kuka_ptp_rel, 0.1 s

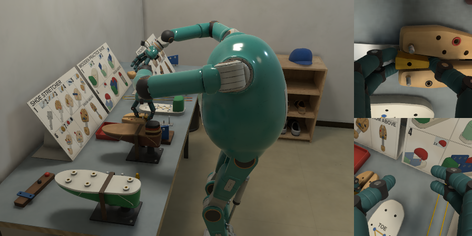R joints 44 83 -37 119 69 -42 114, 522 -262 221, 67 38 -63, 49 -87 0, 47, tips 0 -33 145, 12 32 147, -12 32 146. L joints 83 14 -79 76 -107 83 82, 441 -70 33, 8 4 -100, 100 4 8, 39, tips 0 28 145, 12 -29 146, -12 -27 147. Torso joints 487. Base. Camera 12 1361 834, 15 -86 -48, -98 -17 0

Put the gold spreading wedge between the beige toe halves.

R: GRIP(47.4)
L: GRIP(23.8)
L: SET_thumb({thumb_x 0.0, thumb_y 1.4, thumb_z 0.5})
L: SET_index({index_x 0.0, index_y -1.5, index_z 0.5})
